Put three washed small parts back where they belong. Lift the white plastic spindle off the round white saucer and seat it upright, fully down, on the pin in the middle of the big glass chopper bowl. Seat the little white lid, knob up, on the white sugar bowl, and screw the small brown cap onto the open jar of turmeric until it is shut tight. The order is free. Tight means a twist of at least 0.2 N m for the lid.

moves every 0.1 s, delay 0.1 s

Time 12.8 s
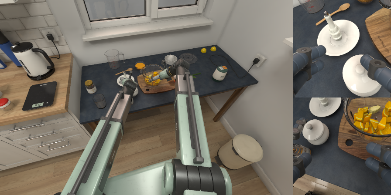C551 R514658417455577545582516555072t500450646i512539647m488539647e543611364 L465671423484561577596527498049t500534645i512469647m488467646e472630352

R437515532511511495500t500509500i500495500m500495500 L431498497499491489500
R437515532512510497500t500509500i500497500m500497500 L430499496500490489500
R438516532513509498500t500512500i500498500m500498500 L431499496501490489500
R438516532514508500500t500504499i500495499m500495499 L432499496501490489500
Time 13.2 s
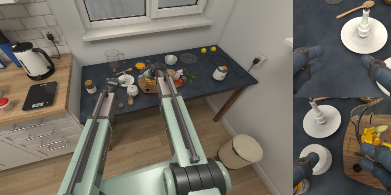C551 R494663429465573559589505545055t500460646i512532647m488532647e521617367 L442670422485564575599515508050t500534645i512467646m488467646e454628351

R439516532515507502500t500502500i500499500m500499500 L434499497502491490500
R439516532515505504500t500504500i500497500m500497500 L443499497502492491500
R441516531515503505500t500513498i500492499m500492499 L455499498502494493500
R450514526513502505500t500501500i500501500m500501500 L473500498
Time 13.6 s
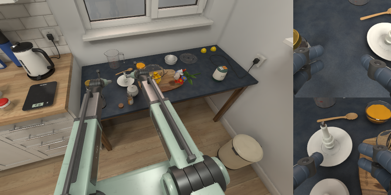C551 R473668440469561573592500539046t500466645i512529646m488529646e502626371 L421670421485564575598502518050t500534645i512467646m488467646e436627351

R461511520511501504500t500499500 L487499499
R476506513507501503500t500496501
hold
hold
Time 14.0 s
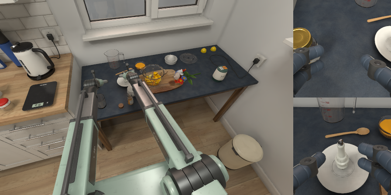C551 R460672447468551580593500537045t500468645i512530646m488530646e490636375 L416670421485564575598500520050t500534645i512467646m488467646e430628351

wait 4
R501499500 L501500500
hold
hold
hold
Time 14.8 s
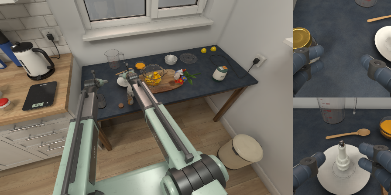C551 R460672447468550580593500537045t500468645i512531646m488531646e489636375 L416670421485564575598500520050t500534645i512467646m488467646e430628351

R497507508t500503500i500497500m500497500
R493516516t500505500i500496500m500496500
R491523522i500496500m500496500
R490523522t500505500i500496500m500496500
R491520520t500502500i500499500m500499500
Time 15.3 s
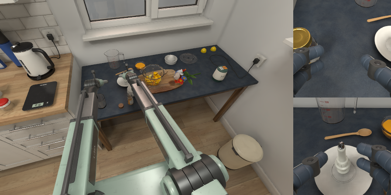C551 R459676452468550580593500537038t500472645i512527646m488527646e487640380 L416670421485564575598500520050t500534645i512467646m488467646e430628351

R493517517t500509498i500493499m500493499
R496512511t500503499i500498500m500498500
R498505506t500510497i500493498m500493498
Rt500497501i500501501m500501501
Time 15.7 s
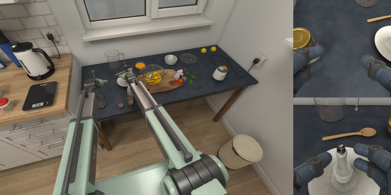C551 R456683458468550580593500537027t500478644i512523646m488523646e485646386 L416670421485564575598500520050t500534645i512467646m488467646e430628351

Ri500501501m500501501
hold
hold
hold
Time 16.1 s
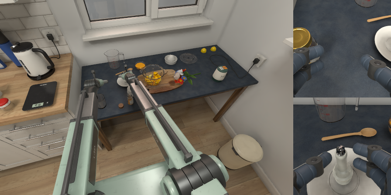C551 R456683458468550580593500537029t500476645i512523647m488523647e484646387 L416670421485564575598500520050t500534645i512467646m488467646e430628351

hold
R499498499
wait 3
Rt500504500i500495500m500495500
hold
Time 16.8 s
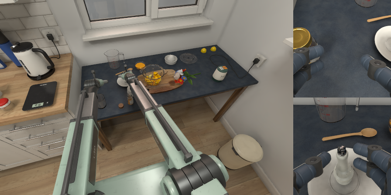C551 R455683458468550580593500537030t500476645i512523647m488523647e484646386 L416670421485564575598500520050t500534645i512467646m488467646e430628351

Rt500504500i500495500m500495500
Rt500504500i500495500m500495500
Rt500504500i500495500m500495500
Rt500504500i500495500m500495500
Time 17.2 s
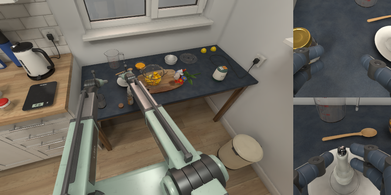C551 R455683458468550580593500537021t500480645i512518647m488518647e484646386 L416670421485564575598500520050t500534645i512467646m488467646e430628351

Rt500504500i500495500m500495500
Rt500504500i500495500m500495500
Rt500499500i500495500m500499500
Rt500501499i500499499m500498499
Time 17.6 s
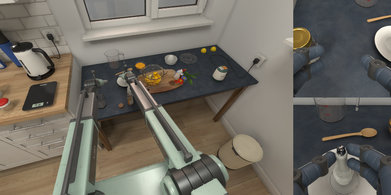C551 R455683458468550580593500537012t500484646i512513647m488514647e484646386 L416670421485564575598500520050t500534645i512467646m488467646e430628351

Rt500506498i500496498m500495498
Rt500512496i500494497m500492497
Rt500514494i500491496m500490496
Rt500513495
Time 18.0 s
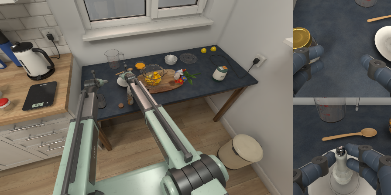C551 R455683458468550580593500537010t500485645i512511646m488513647e484646386 L416670421485564575598500520050t500534645i512467646m488467646e430628351

Rm500489496
hold
hold
hold
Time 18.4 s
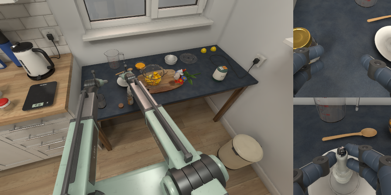C551 R455683458468550580593500537009t500486645i512511646m488513647e484646386 L416670421485564575598500520050t500534645i512467646m488467646e430628351

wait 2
R500497500
R500486500
R502472500
R508456500501501500500
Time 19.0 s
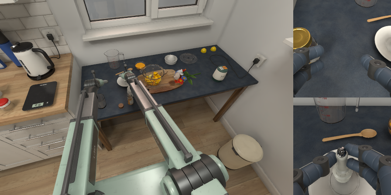C551 R455681458468550580593500537009t500486645i512511646m488513647e484645386 L416670421485564575598500520050t500534645i512467646m488467646e430628351

R516446500502502500500
R524441500502503501500
R532441501502504501500
R541448501502505501500
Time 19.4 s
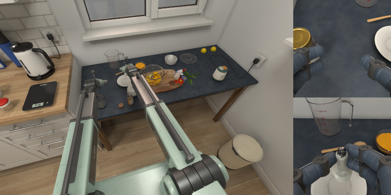C551 R461664458469549582594500535009t500486645i512511646m488513647e487632385 L416670421485564575598500520050t500534645i512467646m488467646e430628351

R548456501501506500500
R556469502500507499500
R561481503498508499500
R565490503497509498500
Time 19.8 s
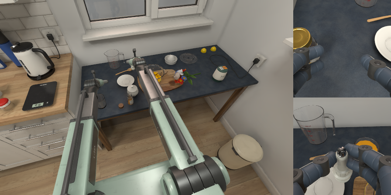C551 R477650459475548584596499529009t500486645i512511646m488513647e498620383 L416670421485564575598500520050t500534645i512467646m488467646e430628351

R567496503496510498500
R567499503495510498500
R564502503496509499500
R552512502496508499500
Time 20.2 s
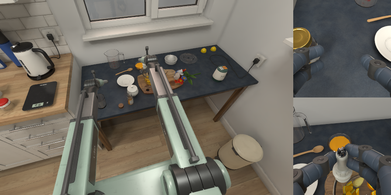C551 R500649460485553584598499518009t500486645i512511646m488513647e511616384 L416670421485564575598500520050t500534645i512467646m488467646e430628351

R538522501
R521529500498504500500
R510528500
R503519500500501500500
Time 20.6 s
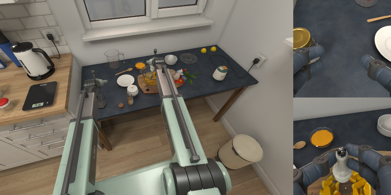C551 R513656460491555583599499512009t500486645i512511646m488513647e521620385 L416670421485564575598500520050t500534645i512467646m488467646e430628351

hold
hold
hold
R500507494499500499500
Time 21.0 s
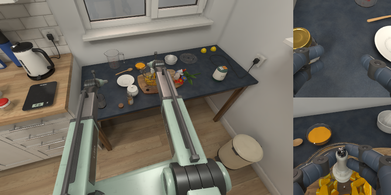C551 R513660460491555583599499512009t500486645i512511646m488513647e521624385 L416670421485564575598500520050t500534645i512467646m488467646e430628351

R502515490498500498500
R502522489
R502523493
R500521496
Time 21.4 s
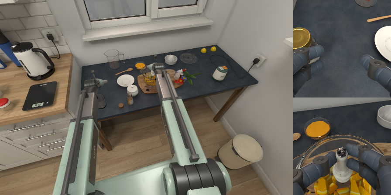C551 R514665458492557582599497512009t500486645i512511646m488513647e521626383 L416670421485564575598500520050t500534645i512467646m488467646e430628351

R500517499
R500513499
R500510500
hold
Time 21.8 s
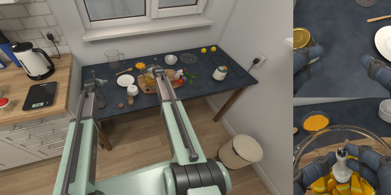C551 R514671457492557582599497512009t500486645i512511646m488513647e521632383 L416670421485564575598500520050t500534645i512467646m488467646e430628351

hold
hold
hold
R500509499
R500517499
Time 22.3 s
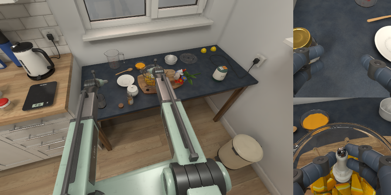C551 R514672457492557582599497512009t500486645i512511646m488513647e521633383 L416670421485564575598500520050t500534645i512467646m488467646e430628351

R500521499
R500517500
R500510500
hold
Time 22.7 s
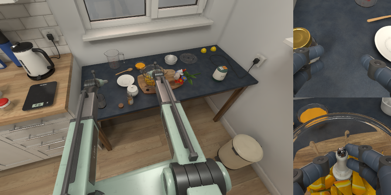C551 R514679457492557582599497512009t500486645i512511646m488513647e521638383 L416670421485564575598500520050t500534645i512467646m488467646e430628351

hold
hold
Rt500509497i500494498m500491497 L511499493497495493500t500504500i500496500m500496500
Rt500503499i500498499m500497499 L522498485493490485500
Rt500499500i500501500m500501500 L536498475488484477500
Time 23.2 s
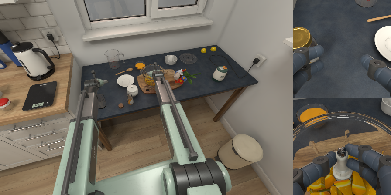C551 R514679457492556582599497512009t500486645i512511646m488513647e521639383 L417670421485565575598499521051t500535645i512467646m488466646e431628351

R500501500t500497500i500503500m500503500 L544498468484479473500
R500490498t500495500i500505500m500505500 L550500464481475471500
R500475495t500482500i500519500m500518500 L552503463478471472500
R501459492t500476500i500525500m500525499 L550513466474467474500
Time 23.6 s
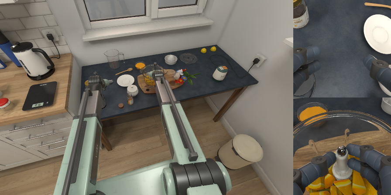C551 R514679457492557582599497512015t500483645i512514646m488515647e521639383 L430670410491579560587477543057t500538645i512464646m488463646e439620349

R501453491499500500500t500481500m500520499 L546524469469464477500
R501462494494501501500 L538537475466462482500
R500478497490501502500m500504500 L531544481465463487500
R500492500491501502500i500502500 L522541487470470493500
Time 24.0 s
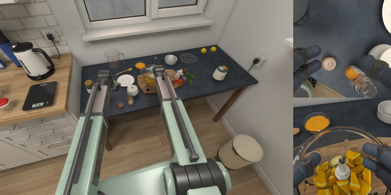C551 R514665455492558581599497511059t500461645i512537646m488537646e521627380 L446678399497596529555477581058t500538645i512464646m488463646e448618356

R500498500 L516531492477478497500
L508518495487487499500
hold
hold
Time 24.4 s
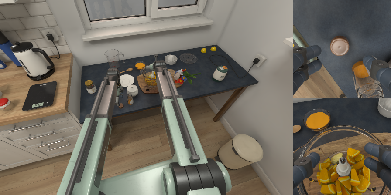C551 R514664454492564576599500511061t500460645i512539646m488539646e522622383 L452690394499600499527501596058t500538645i512464646m488463646e453626370

L500500499
R499499500
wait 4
R499500500
hold
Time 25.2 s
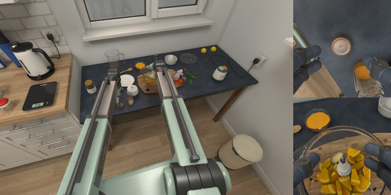C551 R514664454492564576599500511061t500460645i512539646m488539646e521622383 L453690394499600498525502597058t500538645i512464646m488463646e453627370

hold
L498509499t500497500i500502500m500502500
L497519499t500489498i500508499m500508499
L497527499t500496500i500503500m500503500
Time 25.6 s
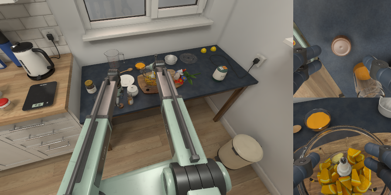C551 R514664455492564576599500511061t500460645i512539646m488539646e521623383 L452692394499600498525502597056t500537645i512464646m488464646e453627370

L498527500t500487498i500511499m500511499
L499525500t500502501i500500501m500500501
L499520500
L500513500
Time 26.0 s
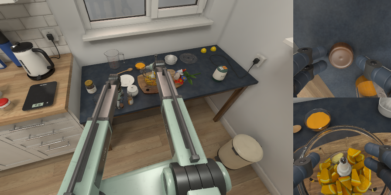C551 R514664455492564576599500511061t500460645i512539646m488539646e521623383 L452701394499600498525502597041t500529645i512471646m488471646e452635370

L500506500m500498500
hold
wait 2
Lt500495500i500505500m500505500
hold
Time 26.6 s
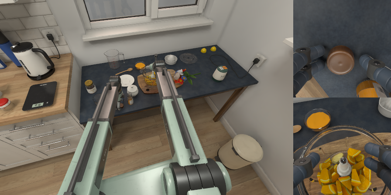C551 R514664455492564576599500511061t500460645i512539646m488539646e521623383 L452704394499600498525502597048t500533645i512468647m488468647e452638371

Lt500495500i500505500m500505500
Lt500495500i500505500m500505500
Lt500495500i500505500m500505500
Lt500495500i500505500m500505500
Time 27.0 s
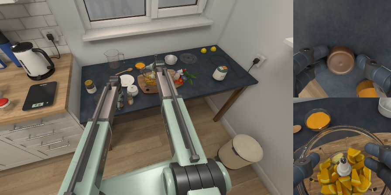C551 R514664455492564576599500511061t500460645i512539646m488539646e521623383 L452704394499600498525502597037t500527645i512474647m488473647e452638371

Lt500501500i500505500m500501500
Lt500495499i500504499m500504499
Lt500485495i500510497m500511497
Lt500475490i500516494m500518494
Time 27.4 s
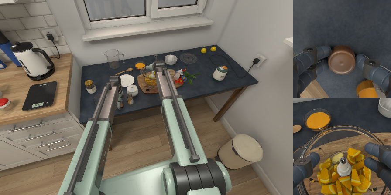C551 R514664455492564576599500511061t500460645i512539646m488539646e521623383 L452704394499600498525502597033t500527646i512477647m488475647e452638371

R500499497500499500500 Lt500481493i500513495m500514495
R499498486499494501500 Li500514495m500515495
R499499472499489502500 Lt500482494
R498499454499481503500
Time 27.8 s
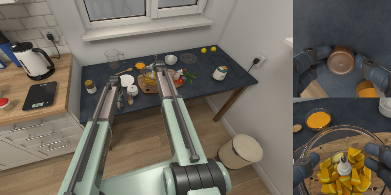C551 R513664453490564576599500512061t500460645i512539646m488539646e522623382 L452704394499600498525502597030t500524645i512478646m488476646e452638371

R497500441501476505500
R495500434504473507500
R494501432508473509500 L500497499
R489507433512474510500 L500486499
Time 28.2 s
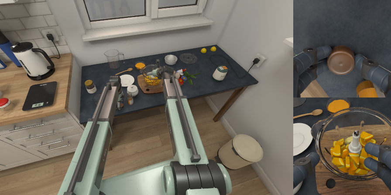C551 R512664436469563571593505536061t500460645i512539646m488539646e531623367 L452704394499600498525502597030t500524645i512478646m488476646e452638371

R485513436515476511500 L500471500
R478521440517479512500 L500453500
R473527446518482512500 L500441501
R466532453520486512500 L505436502502501500500
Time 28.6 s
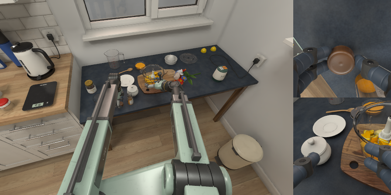C551 R507668414443547567579508561061t500460645i512539646m488539646e540633349 L452696394499600498525502597030t500524645i512478646m488476646e452632370

R461533459520489512500 L513438505505502500500t500481493i500515495m500516495
R454530465517494509500 L529450510511504499500t500479493i500516495m500517495
R451524470513497506500 L541464515516506499500
R456516476 L543478516517506499500
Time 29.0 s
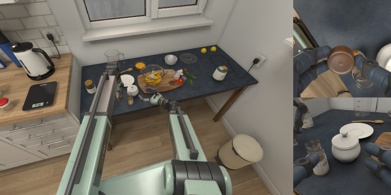C551 R494678399429523566568503573061t500460645i512539646m488539646e537652337 L456676396499600503527497596030t500524645i512478646m488476646e455614369

R465510482 L535487513514505499500
R479504490 L521493508509503499500
R490502495
hold
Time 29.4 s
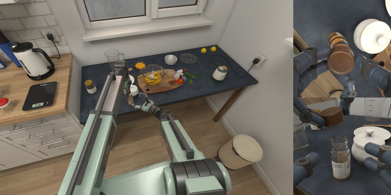C551 R481683392428518567568499573061t500460645i512539646m488539646e527658331 L468670401501598520533481592030t500524645i512478646m488476646e465611364

hold
hold
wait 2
R493509506t500502500i500498500m500498500 L500506499
R486519512t500508500i500494500m500494500 L500512499
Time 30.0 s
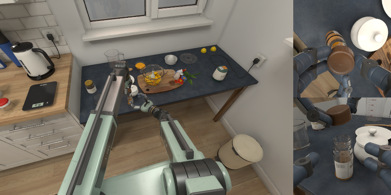C551 R480683392428518567568500574061t500460645i512539646m488539646e527658330 L469670401501598521533479592030t500524645i512478646m488476646e465611363

R480527517t500503500i500498500m500498500 L500518499500501500500
R479527519500500501500t500509499i500493499m500493499 L500517500
R480524518t500498500i500501500m500501500 L500512500
R482520516m500501500 L500506500
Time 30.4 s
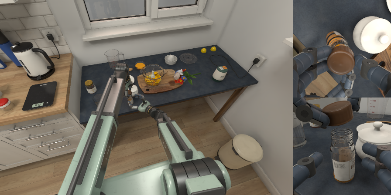C551 R475691397428517567568500574052t500465645i512535646m488535646e522665336 L469675401502598521534479592030t500524645i512478646m488476646e465615363

R488512510
R494506505
hold
hold
